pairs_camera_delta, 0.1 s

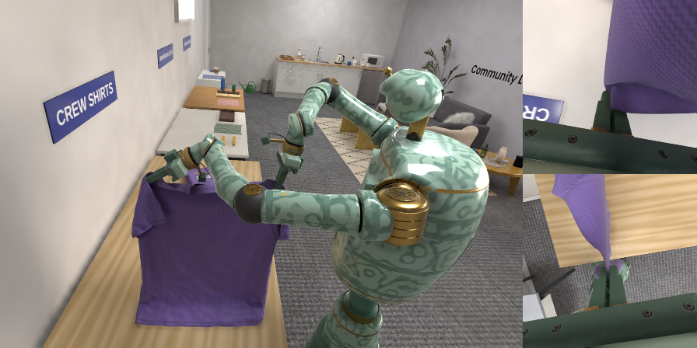R 54 35 968, -30 86 42, -12 -47 88, 3. L -340 13 922, -90 43 10, 12 46 -88, 3. Base. Camera 1781, 9 -88 -46

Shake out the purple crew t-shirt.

R: position x=-5 y=+10 z=+36 rotation rx=+0.1 ry=+0.3 rz=-0.6 grip=-3 | L: position x=-5 y=+12 z=+37 rotation rx=-0.5 ry=-0.1 rz=+2.3 grip=-2 | base forward=+0 left=+0 turn_left=+0.0
